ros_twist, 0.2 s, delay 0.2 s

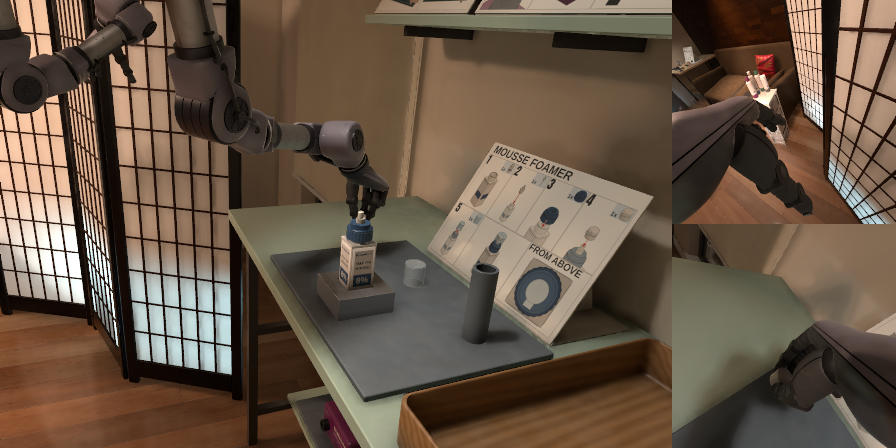R 541 -259 91, 0 0 -100, 99 -12 0, 14, tips 14 31 124, 22 61 125, 5 60 125, -12 41 57, -27 39 52. L 410 416 344, 34 7 -94, 21 -98 0, 96, tips 15 12 123, 26 -105 124, 5 -106 125, -16 -106 122, -40 -102 103. Base. Camera -448 -784 495, 80 48 -36, 53 -85 6

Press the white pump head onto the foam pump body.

right_twist: {linear: {x: -0.074, y: -0.070, z: 0.091}, angular: {x: 0.00, y: -0.01, z: -0.68}}
right_gripper: {position: 0.000}
right_thumb: {thumb_x: 0.000, thumb_y: 0.000, thumb_z: 0.000}
right_index: {index_x: 0.000, index_y: 0.000, index_z: 0.000}
right_middle: {middle_x: 0.000, middle_y: 0.000, middle_z: 0.000}
right_ring: {ring_x: 0.000, ring_y: 0.000, ring_z: 0.000}
right_little: {little_x: 0.000, little_y: 0.000, little_z: 0.000}
left_twist: {linear: {x: 0.000, y: 0.000, z: 0.000}, angular: {x: 0.00, y: 0.00, z: 0.00}}
left_gripper: {position: 0.096}
left_thumb: {thumb_x: 0.000, thumb_y: 0.000, thumb_z: 0.000}
left_index: {index_x: 0.000, index_y: 0.000, index_z: 0.000}
left_middle: {middle_x: 0.000, middle_y: 0.000, middle_z: 0.000}
left_ring: {ring_x: 0.000, ring_y: 0.000, ring_z: 0.000}
left_little: {little_x: 0.000, little_y: 0.000, little_z: 0.000}
cmd_vel: {linear: {x: 0.000, y: 0.000}, angular: {z: 0.00}}
